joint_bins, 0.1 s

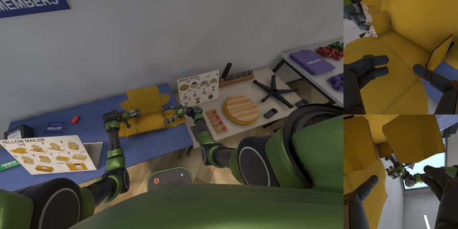R joints 8 9 61 90 -60 164, 538 -52 110, -7 99 -12, -99 -6 11, 88, tips 0 -54 145, 12 52 146, -12 51 146. L joints 5 5 90 11 -71 -84, 595 142 103, 43 -72 -54, 13 64 -75, 42, tips 0 31 129, 12 -29 131, -12 -29 131. Torso joints 695. Base. Camera 95 -14 903, 48 -10 -87, -20 -98 0

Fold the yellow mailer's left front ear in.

128 129 126 129 128 127 183 128 126 128 128 130 128 128 130 128 128 128 128 128 128 128 108 128 128 128 128 128 128 128 128 128 128 128 128 128
